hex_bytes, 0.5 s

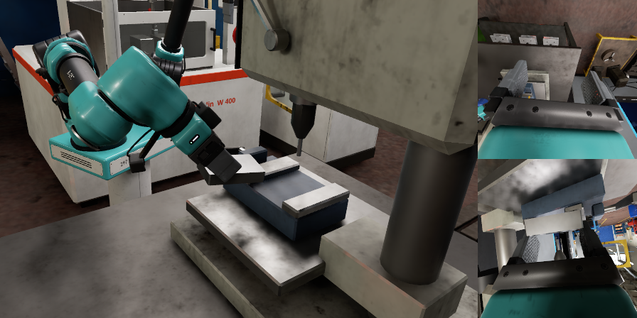R -17 301 629, 63 73 26, -36 -2 93, 70. L 25 138 1168, 0 100 0, 88 0 47, 94. Camera 520, 2 43 90, 100 -5 0

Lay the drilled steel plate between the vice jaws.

7C07E08328018008015D27FE7FF800800800801000
